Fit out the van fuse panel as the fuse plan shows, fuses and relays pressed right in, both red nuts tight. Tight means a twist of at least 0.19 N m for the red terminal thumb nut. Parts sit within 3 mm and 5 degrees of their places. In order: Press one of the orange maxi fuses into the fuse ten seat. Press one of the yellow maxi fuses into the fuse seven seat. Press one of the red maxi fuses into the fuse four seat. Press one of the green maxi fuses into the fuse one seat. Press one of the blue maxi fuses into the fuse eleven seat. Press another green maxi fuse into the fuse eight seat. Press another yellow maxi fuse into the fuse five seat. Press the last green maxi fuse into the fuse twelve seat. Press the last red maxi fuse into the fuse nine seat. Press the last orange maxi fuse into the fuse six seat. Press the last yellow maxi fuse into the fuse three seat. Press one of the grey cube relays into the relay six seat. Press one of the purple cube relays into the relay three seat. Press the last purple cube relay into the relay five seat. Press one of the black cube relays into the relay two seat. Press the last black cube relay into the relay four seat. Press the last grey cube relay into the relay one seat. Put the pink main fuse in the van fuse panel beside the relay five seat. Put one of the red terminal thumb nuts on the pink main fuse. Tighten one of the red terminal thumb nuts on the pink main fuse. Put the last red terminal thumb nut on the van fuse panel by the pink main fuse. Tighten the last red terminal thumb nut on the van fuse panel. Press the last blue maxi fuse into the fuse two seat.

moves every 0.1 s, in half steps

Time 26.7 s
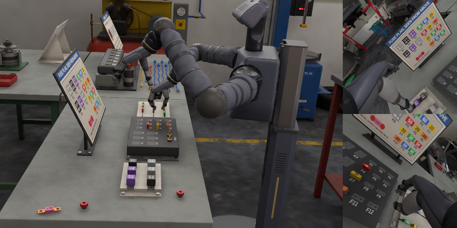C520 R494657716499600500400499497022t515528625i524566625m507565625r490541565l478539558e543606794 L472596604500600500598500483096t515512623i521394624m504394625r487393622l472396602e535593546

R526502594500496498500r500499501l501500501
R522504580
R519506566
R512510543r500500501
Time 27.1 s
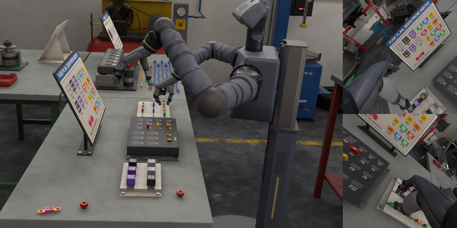C520 R499658732500600500400500495022t515528625i523566625m507565625r490540566l479539559e563604806 L472595604500600500598500483096t515512623i521394624m504394625r487393622l472396602e535593546

R506514521
R501514508
R498512502
hold
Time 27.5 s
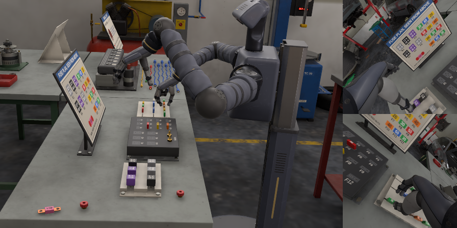C520 R500660736500600500400500495022t515528625i523566625m507565625r490540566l479539559e566605807 L472596604500600500598500483096t515512623i521394624m504394625r487393622l472396602e535593546

hold
hold
R504512500500498500500
R504524500
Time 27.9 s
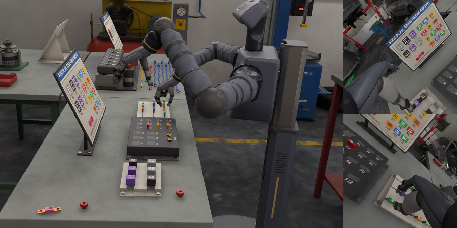C520 R500662736500600500400500495022t515528625i523566625m507565625r490540566l479539559e566606807 L472596604500600500598500483096t515512623i521394624m504394625r487393622l472396602e535593546

R504538500
R502546500t500504500i500496500m500497500
R502540500500498500500t500505499i500498500m499498500r500500499
R502524500t500504500i500497500m500497500r500499500
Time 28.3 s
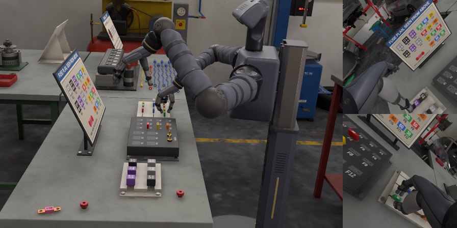C520 R501669736500600500400500494019t515530625i523564626m507564625r490540566l479539559e566609807 L472596604500600500598500483096t515512623i521394624m504394625r487393622l472396602e535593546

R500512500t500505500i500495500m500495500r500499500
Rr500500501
Rt500505500i500494500m500495500r500501500
Rt500505500i500494500m500495500
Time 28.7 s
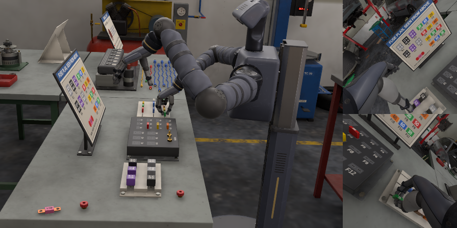C520 R501672736500600500400500493008t515535625i523558626m507558625r490540566l479539559e566610807 L472596604500600500598500483096t515512623i521394624m504394625r487393622l472396602e535593546

Rt500503500i500496500m500495500
R502498500t500504499i500498499m500499499
R502484500t500509497i499497498m499498498r500500498l500500499
R500466498t501513495i499495497m499496497r500500497l500500497
